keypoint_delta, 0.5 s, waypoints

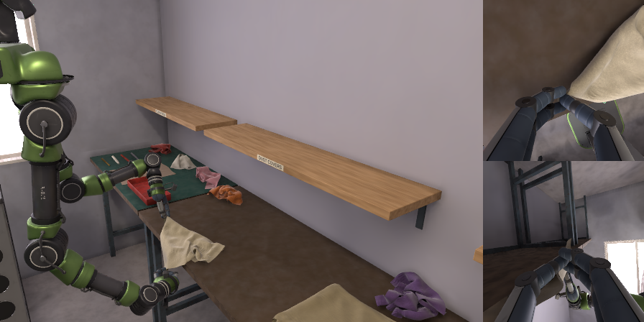R -288 883 1227, -20 26 94, -98 0 -21, 0, tips 0 -1 145, 12 2 146, -12 5 147. L -333 767 1481, 21 98 2, 10 0 -99, 0, tips 0 3 143, 12 -5 147, -12 -1 144. Base. Camera 1607, 0 33 94, 100 0 0

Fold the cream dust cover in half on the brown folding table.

R498429512511532490503535488t500523485i500483491m500480490 L487477494509499509504498508t500480488i500521489m500513493 B500500500
